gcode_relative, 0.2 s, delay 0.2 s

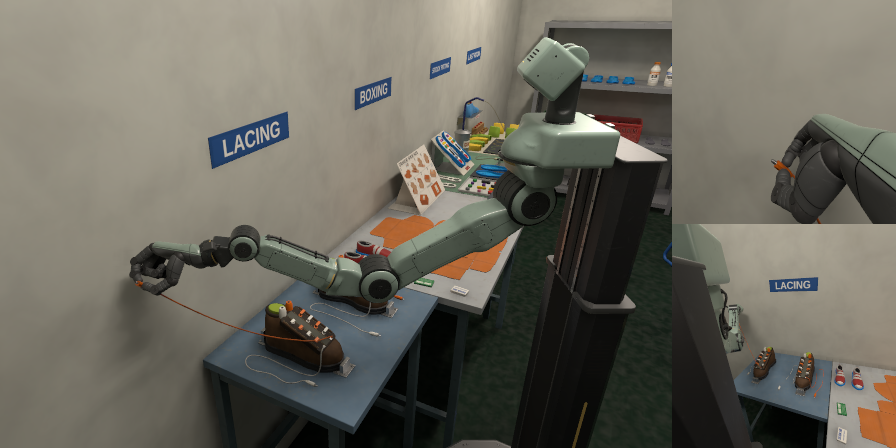R 988 143 405, 61 51 -60, 78 -50 37, 0, tips 23 43 129, 25 68 130, 8 54 75, -14 52 67. Base. Camera 508 1066 1002, 2 -90 -43, -100 -2 -1

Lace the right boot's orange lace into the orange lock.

G91 G1 X-24.6 Y-25.6 Z32.8 A2.7 B-2.4 C-0.8 S0.0
